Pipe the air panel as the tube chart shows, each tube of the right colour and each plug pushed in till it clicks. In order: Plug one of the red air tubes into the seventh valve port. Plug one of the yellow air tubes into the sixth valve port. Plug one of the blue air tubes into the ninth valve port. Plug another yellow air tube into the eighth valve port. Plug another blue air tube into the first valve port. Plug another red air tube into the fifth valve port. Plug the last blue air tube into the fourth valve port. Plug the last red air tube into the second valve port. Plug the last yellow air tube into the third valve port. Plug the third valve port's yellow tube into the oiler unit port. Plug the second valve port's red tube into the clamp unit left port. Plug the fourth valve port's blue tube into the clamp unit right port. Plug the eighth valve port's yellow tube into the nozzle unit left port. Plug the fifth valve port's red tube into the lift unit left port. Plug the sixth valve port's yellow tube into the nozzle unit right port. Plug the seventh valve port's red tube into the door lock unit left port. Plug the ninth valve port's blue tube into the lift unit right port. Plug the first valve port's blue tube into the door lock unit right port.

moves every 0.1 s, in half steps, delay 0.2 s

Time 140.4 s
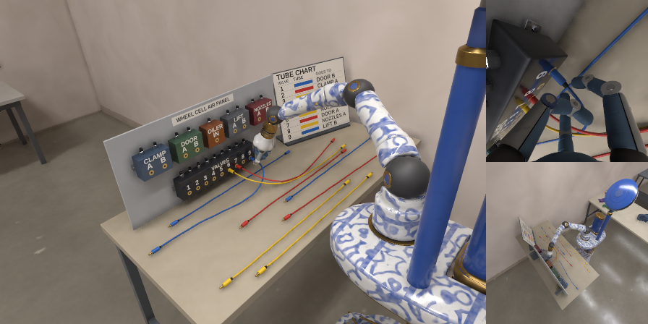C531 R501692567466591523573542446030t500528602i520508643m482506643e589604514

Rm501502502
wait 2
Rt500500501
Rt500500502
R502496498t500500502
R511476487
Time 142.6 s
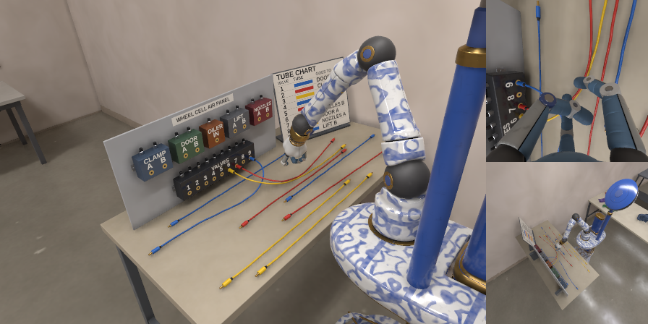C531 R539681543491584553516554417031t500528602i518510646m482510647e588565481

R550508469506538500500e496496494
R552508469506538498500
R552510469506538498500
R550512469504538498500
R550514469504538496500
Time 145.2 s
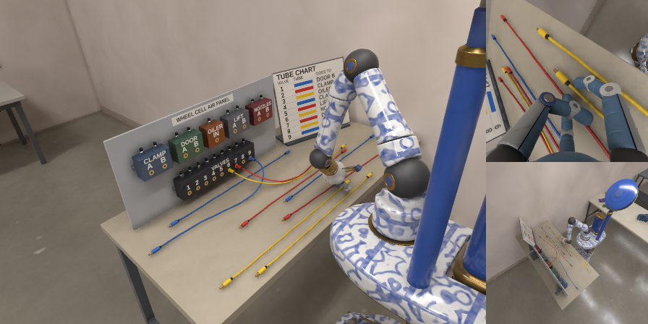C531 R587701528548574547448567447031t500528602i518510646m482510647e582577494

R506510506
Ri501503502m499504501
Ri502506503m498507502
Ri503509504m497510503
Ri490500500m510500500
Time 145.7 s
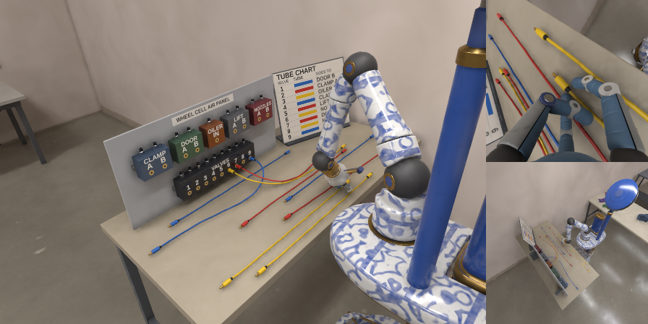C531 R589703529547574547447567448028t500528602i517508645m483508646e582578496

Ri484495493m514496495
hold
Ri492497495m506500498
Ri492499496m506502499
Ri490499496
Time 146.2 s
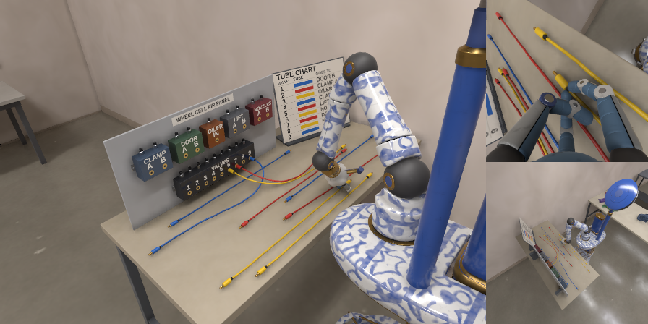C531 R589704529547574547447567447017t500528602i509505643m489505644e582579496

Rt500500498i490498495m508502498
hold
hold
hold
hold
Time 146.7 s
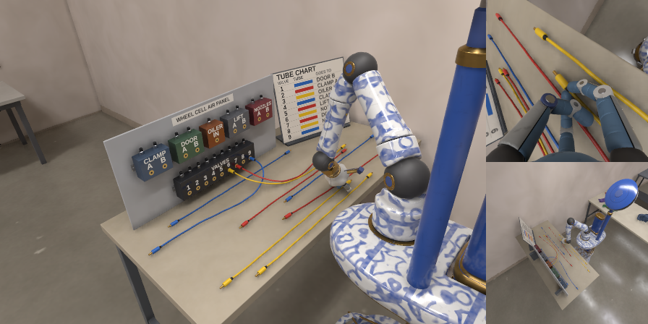C531 R589704529547574547447567447017t500528600i508505644m489505645e582578496

Rt500500501i490494495m510495496
Ri486491489m516492490
Rt500500502m516493490
Ri486496490m514497491
Ri486499493m513501494
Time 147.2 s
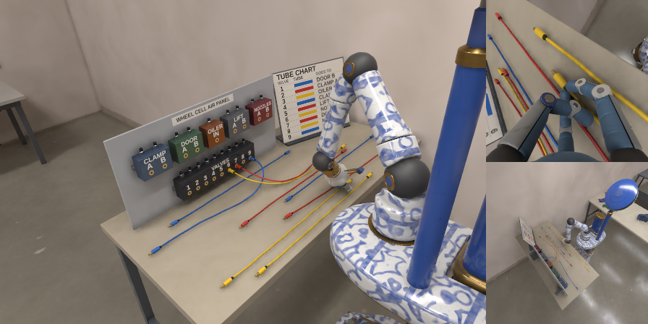C531 R589704529547574547447567447015t500528602i508500642m490500643e582579496

Rt500500498
hold
hold
hold
R496474498500498500500
R490448495500496500500
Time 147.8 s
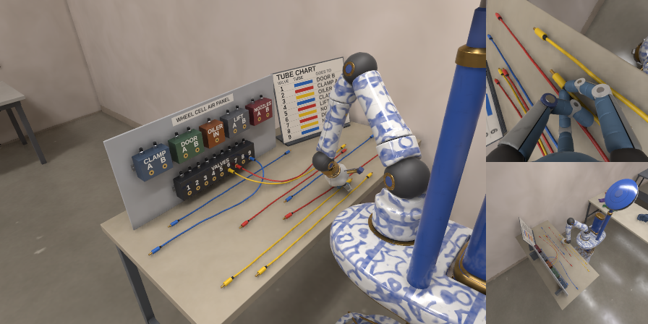C531 R589704529548574547448567447015t500528600i508500642m490500644e582579496

R474444498500484500500
R456452505500472500500
R447462511498466500500
R447470511498464500500
R447474513500464502500
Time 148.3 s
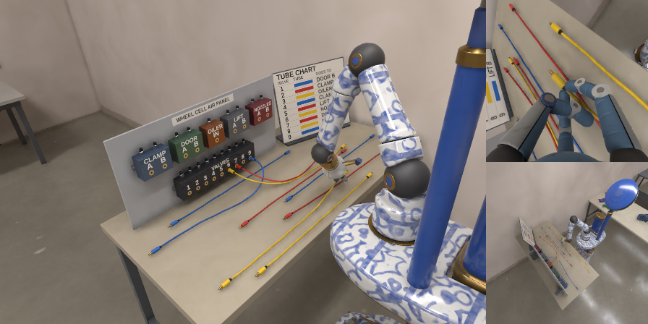C531 R583693529541574552454567442015t500528600i508501642m490501644e584570487

R447474513500464502500
R447474513498462500500
R445476513498462500500e513486481
R443480513498462502500
R443482513500464502500
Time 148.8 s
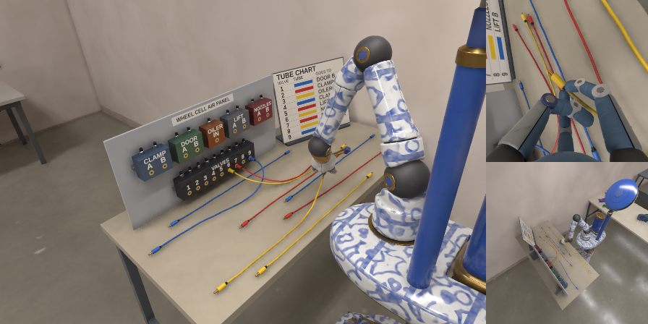C531 R566685533519576562479565427015t500528600i508501642m490501644e585563478

R439484514500464500500
R437488514498462500500
R435490514498462500500
R435492514498464502500
R431496514498464502500
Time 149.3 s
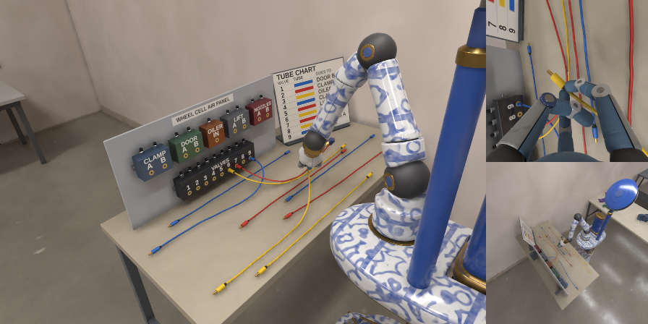C531 R549681537498577564505564423015t500528600i508501642m490501644e586562476

R431498514498462500500
R431498514500462500500
R431498516500462502500
R431500516498462502500
R431500516498464500500
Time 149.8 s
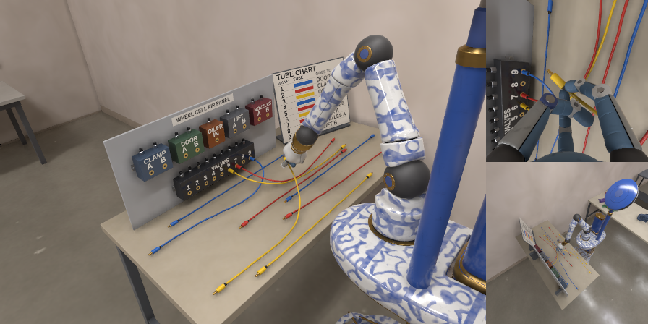C531 R529681540476578559531563429015t500528600i508501642m490501644e584565480

R427502518498464500500
R427506522498466500500
R436514532498476502500
R446520535500486502500
R458522535500492502500
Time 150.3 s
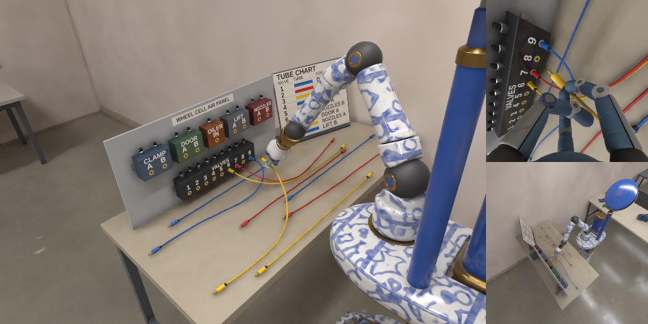C531 R510682545460579547552561441015t500528600i508501642m490501644e578571486

R472518528
R485510517
hold
R500500500
hold
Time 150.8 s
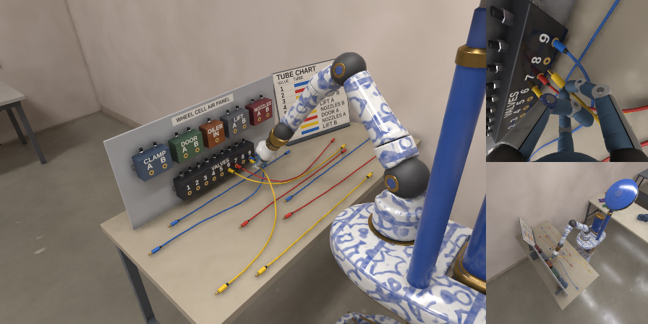C531 R501687552457579544555562444015t500528600i508501642m490501644e572577490

hold
hold
R495518510494494494500
R485532521487488489500
R475522524489488491500
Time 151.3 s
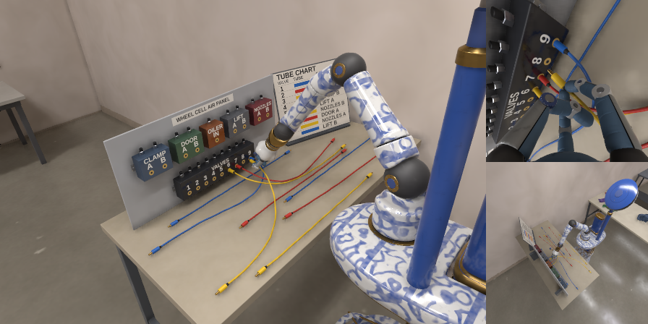C531 R502687552457579544555561444015t500528600i508501642m490501644e569577489

R477506521496494494500
R491502515
hold
hold
hold
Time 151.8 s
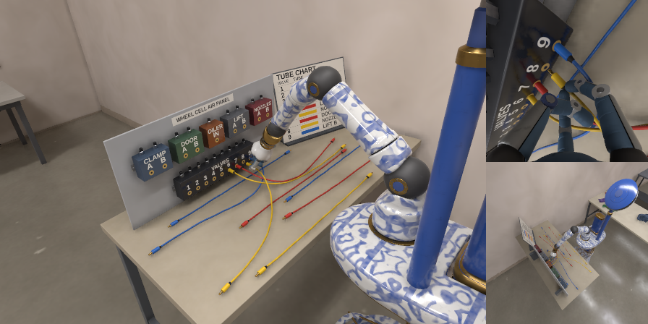C531 R497692557459584535563554444015t500528600i508501642m490501644e554583483

hold
hold
hold
R500498502500496500500
R498496504
R496496506
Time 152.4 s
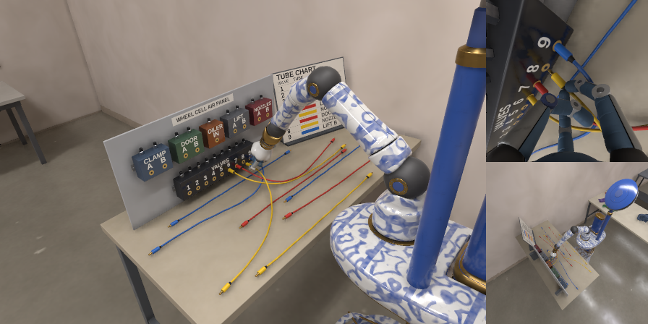C531 R497692557459584535563554445015t500528600i508501642m490501644e554583484

R492498508
R492500508
R492500506
R491496511
R487494517
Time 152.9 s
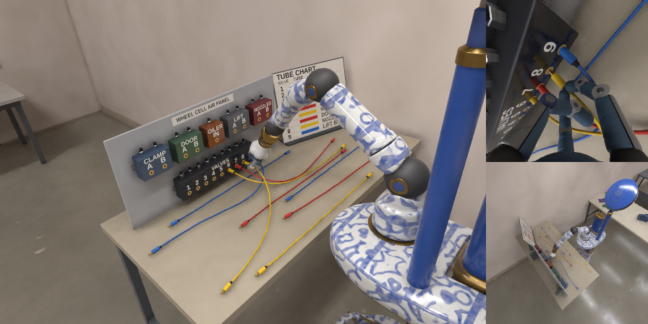C531 R496691559459584535564554445015t500528600i508501643m490501644e553584484

R481492521
R479494521
R479496521
R479498521502500502500i487490491m514493492
Rt500499499i487491491
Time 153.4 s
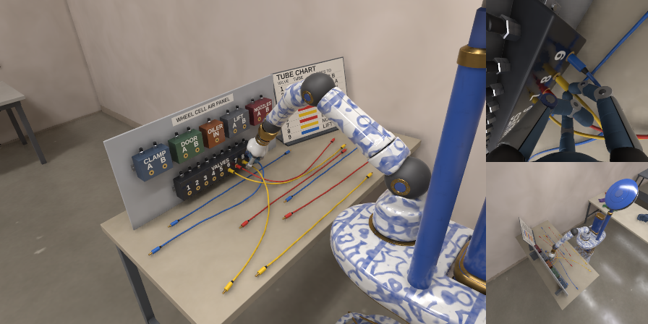C531 R493690562459584535564553445018t500528600i507508644m489507645e549587483

hold
R496502502
R504502494t500500501
R511506487i487490492m514493493
R513508485
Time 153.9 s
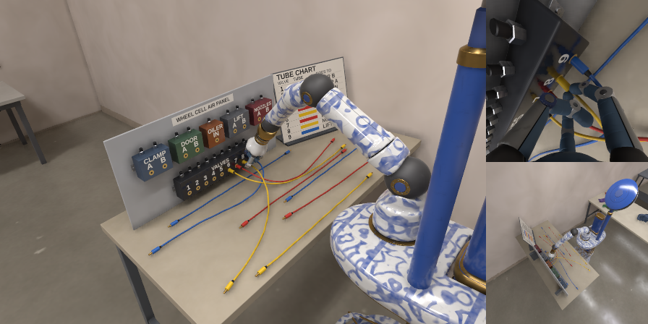C531 R493690562459584535564554445017t500527600i507507643m489506645e549587483

R511506487
hold
hold
Rt500500499
hold
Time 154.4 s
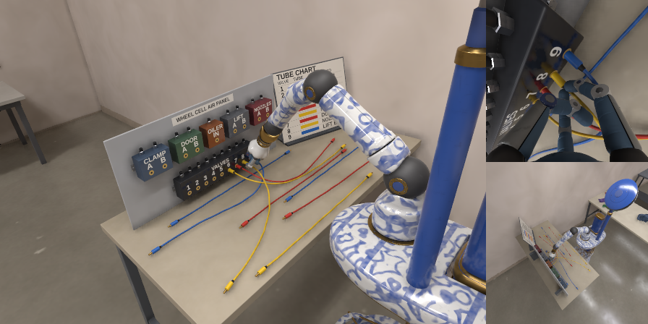C531 R494691560458584535564555446014t500527601i507500643m491500643e552585484

hold
Ri507504499m493504499
hold
Rt500501501i507505499m492504499
Rt500501502i510507503m491507502
Rt500501502i507507504m495507503
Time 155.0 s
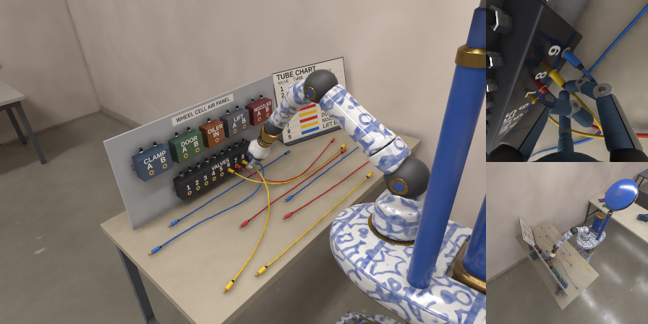C531 R495691560458584535564554445020t500527600i512503641m486502642e552585484

Rt500500502i504506505m498506504
Rm501503503
Rt500499499
Rt500499498
Rt500500498
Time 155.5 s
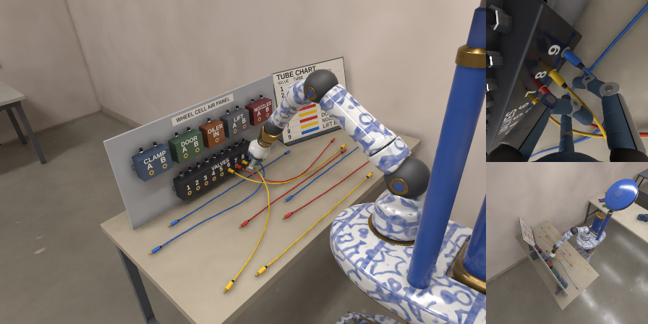C531 R495691560459584535564554446030t500528602i518508646m481510646e552585484

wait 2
R508484492t500500501
R517466483
R526448472t500500502
R534440466
R538446462
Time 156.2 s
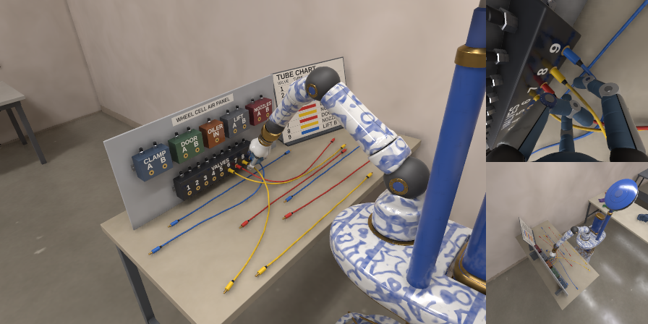C531 R497686557458584535564555445031t500528601i518510646m481510647e555579480

R538456460
R530470468
R521480479
R509490489
R504498496
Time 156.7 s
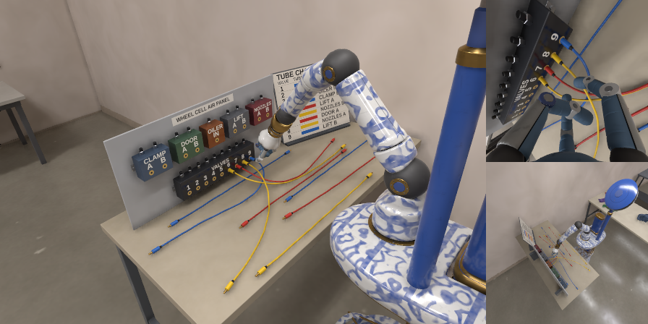C531 R506675549458584536563555445031t500528602i518510646m482510647e562569472

hold
hold
hold
B501505500
B502515500
B503526500
